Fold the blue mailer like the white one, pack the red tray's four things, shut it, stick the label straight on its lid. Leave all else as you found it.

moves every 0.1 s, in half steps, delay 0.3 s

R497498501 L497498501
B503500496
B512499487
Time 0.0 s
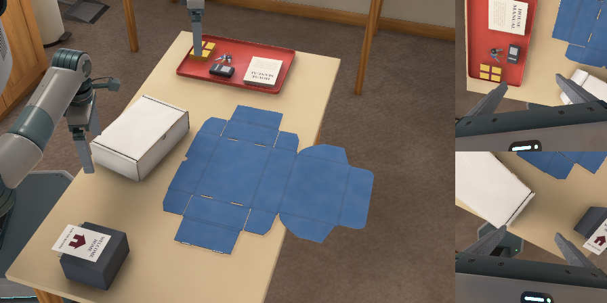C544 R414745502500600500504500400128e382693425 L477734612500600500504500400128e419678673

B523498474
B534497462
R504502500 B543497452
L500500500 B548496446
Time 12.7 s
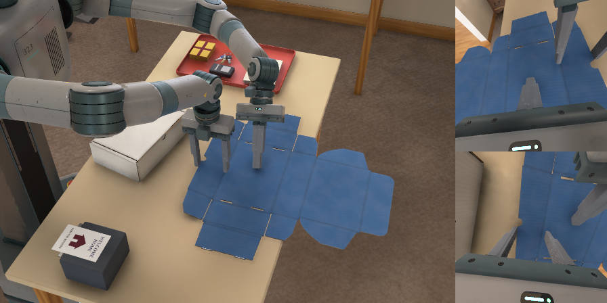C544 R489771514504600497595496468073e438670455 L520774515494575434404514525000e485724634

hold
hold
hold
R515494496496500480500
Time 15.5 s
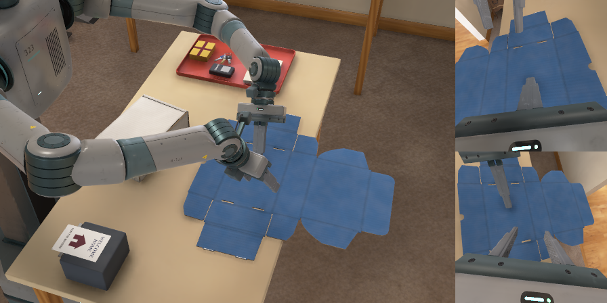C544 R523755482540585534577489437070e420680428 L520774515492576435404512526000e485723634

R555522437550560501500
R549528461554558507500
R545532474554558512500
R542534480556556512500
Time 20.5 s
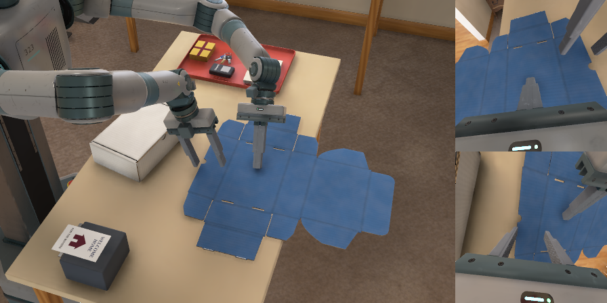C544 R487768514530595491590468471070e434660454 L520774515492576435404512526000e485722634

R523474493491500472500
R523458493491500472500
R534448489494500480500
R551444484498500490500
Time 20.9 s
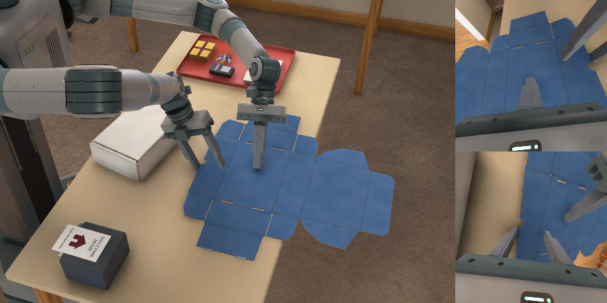C544 R488772514538592488587460473071e436661458 L520774515492576435404512526000e485722634

R562446480501500498500
R551458484
R534474489
R516488494
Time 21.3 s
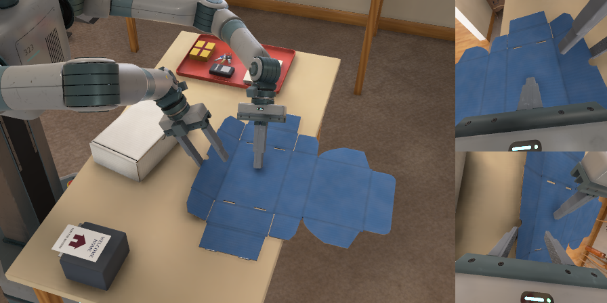C544 R491765513548587485583450475072e435657459 L521774515493576435404513525000e485722634

hold
hold
hold
R531494490502500505500e501498503
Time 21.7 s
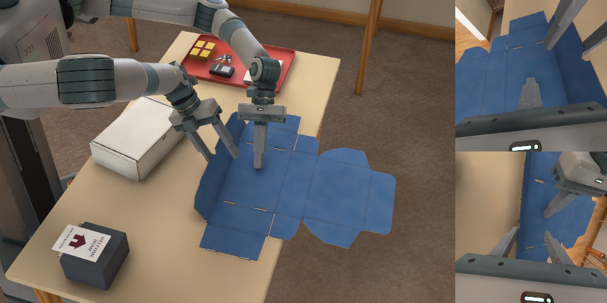C544 R497760512547587485583451475071e434655458 L521774515493576435404513525000e485722634

R557494480506498516500
R576500473509498528500
R580512473512500536500
R576526473514500542500
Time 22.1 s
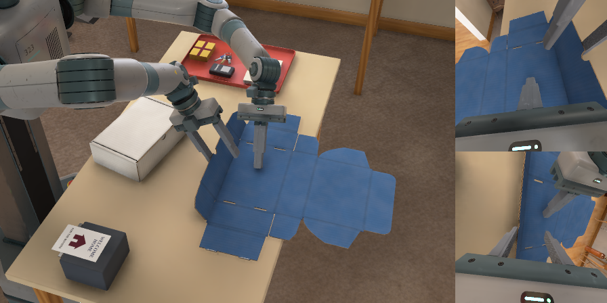C544 R498760511547587485584451475071e434655458 L521774515493576435404513525000e485722634

R567536478514500542500
R547532484511500529500
hold
hold
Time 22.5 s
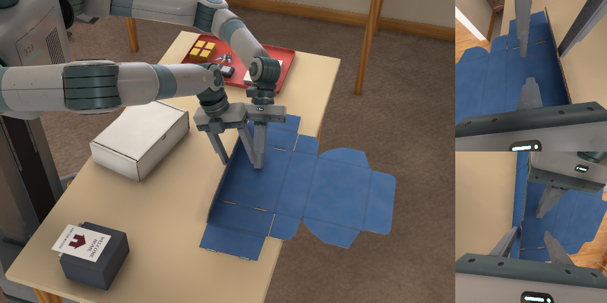C544 R509761508529595490591469473071e437660459 L521774515493576435404513525000e485722634

hold
L494518499
R502494495503500497500 L496518500
R498470479523498493500
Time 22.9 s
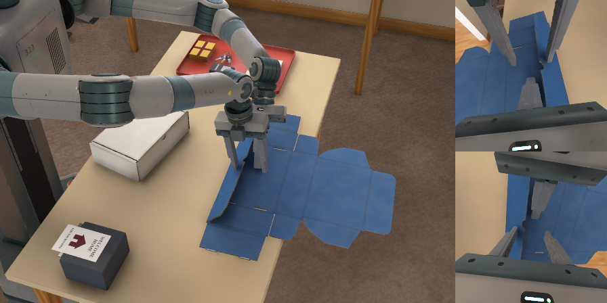C544 R515765506516599495594483472071e441669461 L521774515493576435404513525000e485722634

R497444459545500488500 L497518501
R510438430559510481500e414530351
R526448409561524477500e413544359
R549470393557540476500
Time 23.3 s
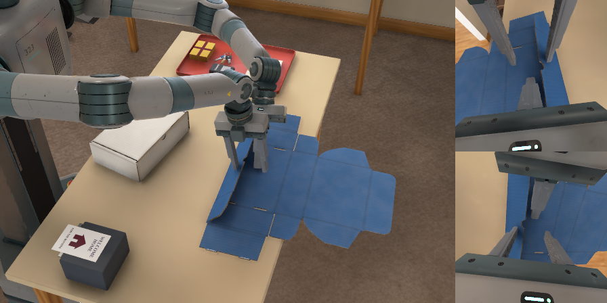C544 R515764506517599497594483471071e440669459 L521774515493576435404512525000e485722634

R564484384555552477500
R572492377551558479500
R574496376551560479500e448576435
R574500382550560483500e458570452
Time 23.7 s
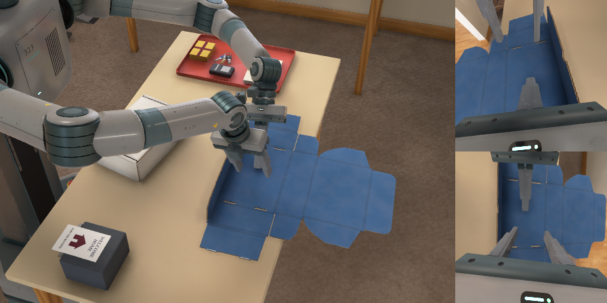C544 R518756494528593525589485457070e427674437 L521774515492576435404512526000e485722634

R569506393549562485494
R562514416549560494500
R554522439552560502500
R549528461554558507500
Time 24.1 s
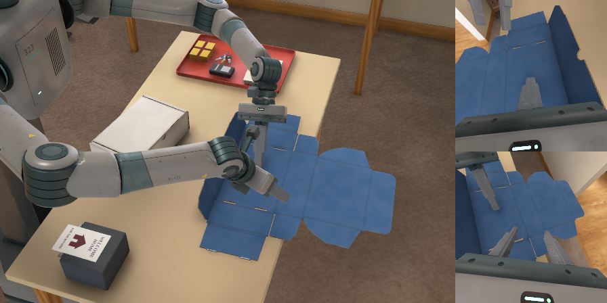C544 R530755475547580538569493428070e418685425 L521774515492576435404512526000e485722634

R546532472554558512500
R542534480555556514500e515540516
R543534482554556516500e521538521
R542534484554556516500e519538522
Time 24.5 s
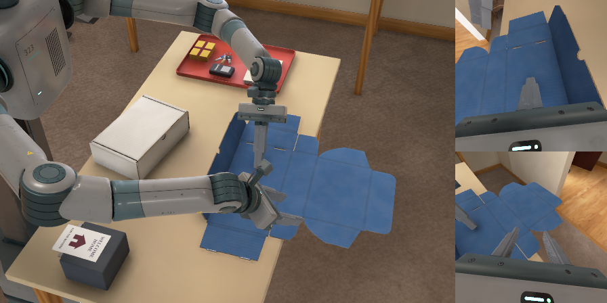C544 R539758464561568541542516411064e416695423 L521774515492576435404512526000e485722634

R542536484554556516500e524538524
R541536483554556516500
R538534484552554515500
R527524488539540511500
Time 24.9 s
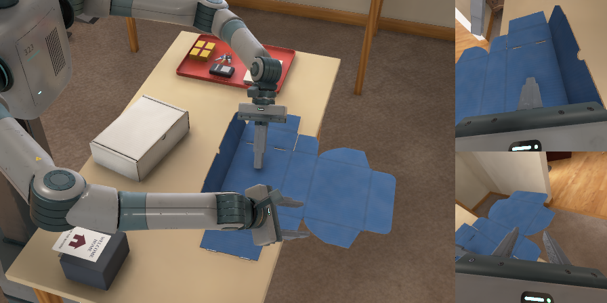C544 R546764460568561540511545412064e418701425 L521774515492576435404512526000e485722634

hold
hold
R503500499
hold
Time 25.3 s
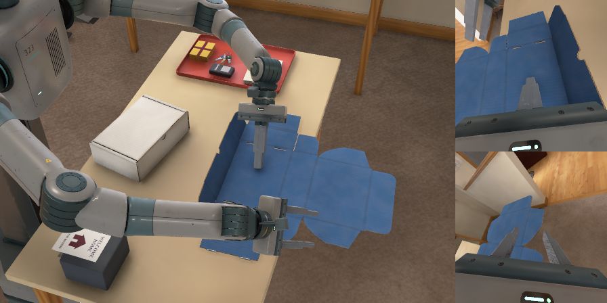C544 R552769458574557536483568429064e421705428 L521774515492576435404512526000e485722634

hold
R514510508
R530520516
R543528522
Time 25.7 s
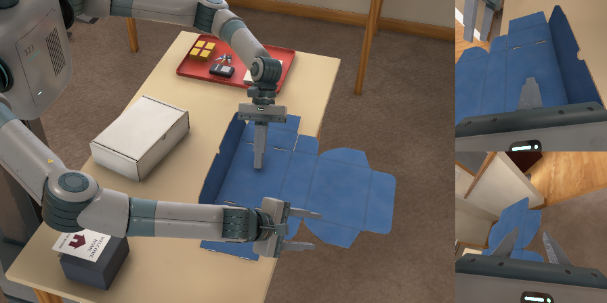C544 R553770457575556536479571432064e422706429 L521774515492576435404512526000e485722634

R548530524
R548530524
R545528523
R532514517
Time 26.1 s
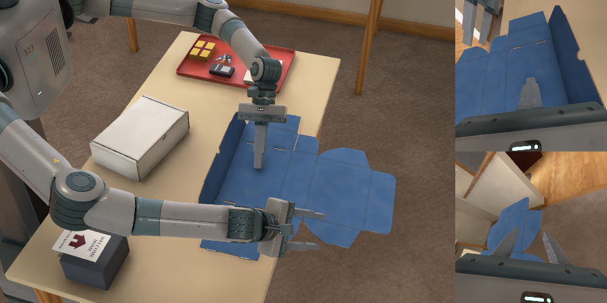C544 R557772459575556536480571432064e425709433 L521774515492576435404512526000e485722634

R517496510501500498480
R506482505
R501476503500500500471
R500472504
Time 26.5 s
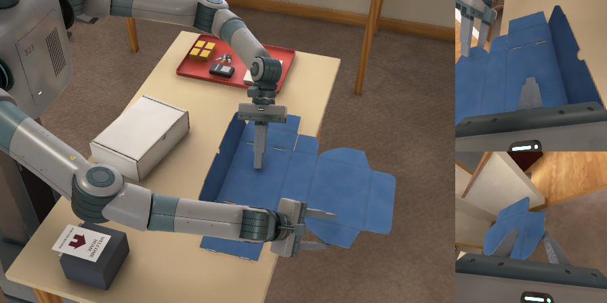C544 R564777463574556536480570432064e432716442 L521774515492576435404512526000e485722634

R500472504
R498478504
R499486502 L494518499
hold
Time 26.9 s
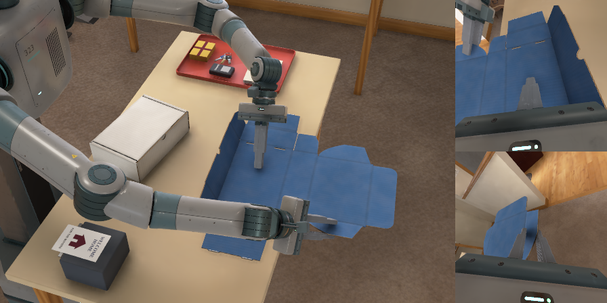C544 R565774463575556536480571432025e432714443 L521774515492576435404512526000e485722634

R499494502501500498483
hold
R498498499
R497500497498500499497
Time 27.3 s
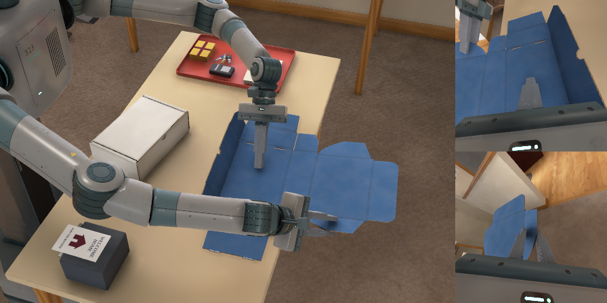C544 R565772463575556536479571432025e432712442 L521774515493576435404512525000e485722634

hold
R497498497497500501505
hold
hold
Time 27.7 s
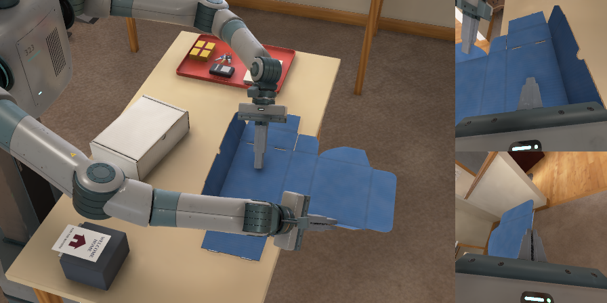C544 R565771464575555537480571433003e432713442 L521774515492576435404512525000e485722634

R498498499500500500497
hold
R498500499500500500505
hold
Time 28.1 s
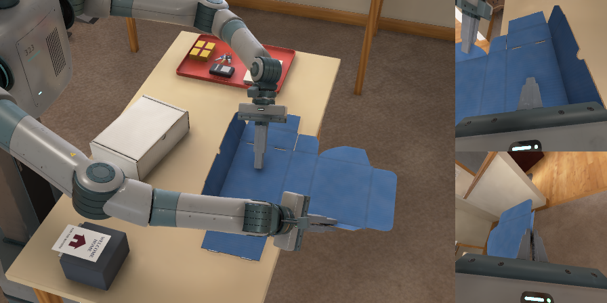C544 R565771463575556536480571432006e432712442 L521774515492576435404512525000e485722634

hold
R498498504500500500497
hold
hold
